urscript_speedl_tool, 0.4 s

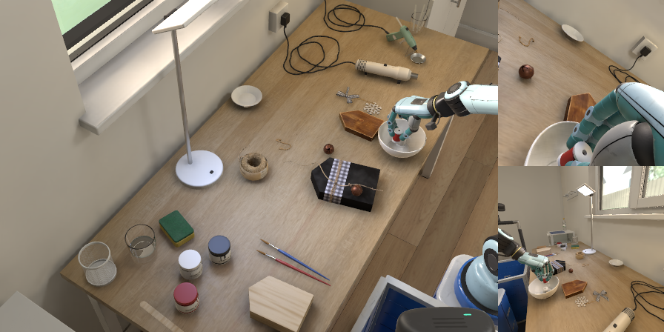R 464 1256 1206, -5 100 5, -72 -7 69, 10, tips 18 43 148, 28 71 149, 7 69 149, -12 48 73, -25 48 66. Camera 1346, 0 76 65, 100 0 0

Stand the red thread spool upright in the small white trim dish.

speedl(in_tool([0.061, 0.212, -0.053, 0.00, 0.00, 0.00]), a=5)
rq_move(255)
set_thumb([-0.001, 0.003, -0.002])
set_index([-0.002, -0.003, -0.003])
set_middle([0.000, 0.000, 0.000])
set_ring([0.001, 0.003, -0.010])
set_little([-0.002, -0.001, -0.005])
